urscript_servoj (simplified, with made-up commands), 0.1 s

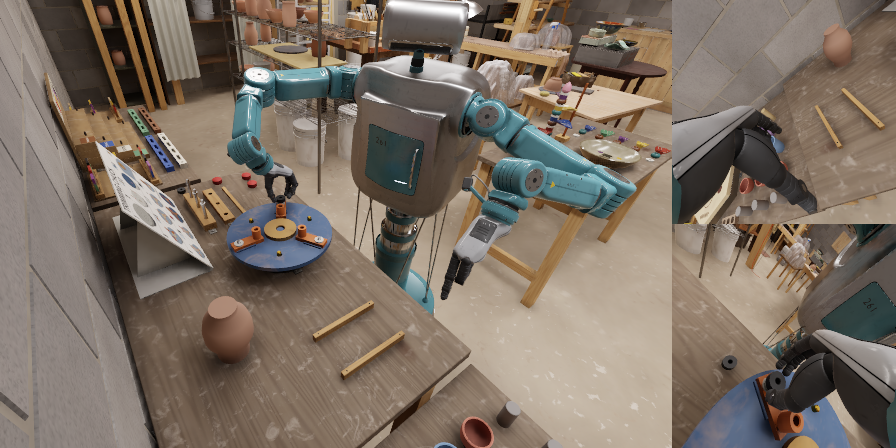R joints 101 32 -108 81 125 -96 -127, 435 -199 123, 0 0 -100, -99 14 0, 33, tips 15 23 124, 24 71 125, 7 70 125. L joints 36 75 -16 120 64 -77 34, 474 388 212, 0 -1 -100, -100 -1 0, 72, tips 15 12 123, 16 -106 124, 6 -44 74. Torso joints 289. Base. Camera 1003 504 706, -61 -51 -61, -66 75 3
right: servoj([1.7628, 0.5610, -1.8892, 1.4198, 2.1840, -1.6765, -2.2115])
right: rq_move(168)
right: set_thumb([0.015, 0.023, 0.124])
right: set_index([0.024, 0.071, 0.125])
right: set_middle([0.007, 0.070, 0.125])
left: servoj([0.6299, 1.3122, -0.2787, 2.0904, 1.1207, -1.3406, 0.6005])
left: rq_move(64)
left: set_thumb([0.015, 0.012, 0.123])
left: set_index([0.016, -0.106, 0.124])
left: set_middle([0.006, -0.044, 0.074])
set_torso([0.289])
set_base([0.000, 0.000, 0.0000])

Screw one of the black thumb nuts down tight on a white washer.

right: servoj([1.7545, 0.5856, -1.8845, 1.4329, 2.1874, -1.6393, -2.1629])
right: rq_move(190)
right: set_thumb([0.015, 0.026, 0.124])
right: set_index([0.024, 0.066, 0.125])
right: set_middle([0.007, 0.065, 0.125])
left: servoj([0.6293, 1.3132, -0.2781, 2.0916, 1.1210, -1.3405, 0.6014])
left: set_thumb([0.016, 0.011, 0.124])
left: set_index([0.016, -0.105, 0.124])
left: set_middle([0.006, -0.044, 0.075])
set_base([0.000, 0.000, -0.0002])
